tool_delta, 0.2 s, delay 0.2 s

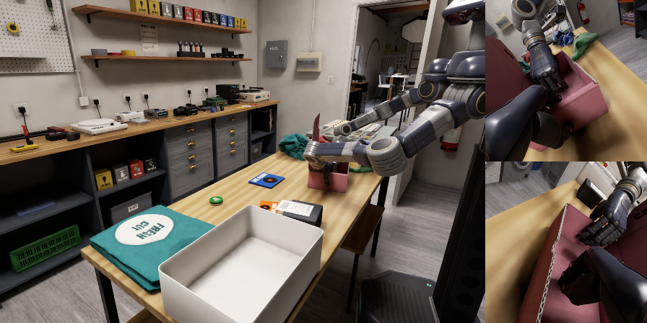R 444 519 1236, -1 100 0, -56 -1 -83, 0, tips 12 44 123, 20 49 124, 4 49 124, -12 51 121, -28 53 109. L 376 497 1119, 22 97 8, -41 17 -89, 8, tips 15 -39 122, 21 -62 125, 4 -62 124, -12 -61 121, -28 -61 109. Base. Camera 1336, 0 33 94, 100 1 0

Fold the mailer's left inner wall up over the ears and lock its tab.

R499496511502500500501t505516494i499491496m501496498r500500500l500500500 L499500501500500500507t500504499i499496500m500496499r500496500l500497500 B500500500
